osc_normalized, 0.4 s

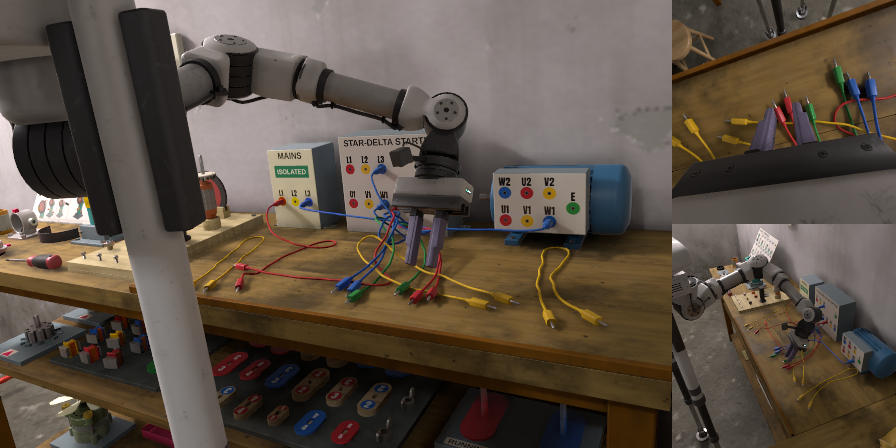R 502 -334 63, -46 18 -87, 36 93 0, 24. Base. Camera -287 -426 343, 93 26 -26, 24 -97 -11

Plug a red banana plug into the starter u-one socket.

[-0.019, 0.019, -0.019, 0.002, -0.007, 0.063, 0.57, 0.000, 0.000, 0.000]
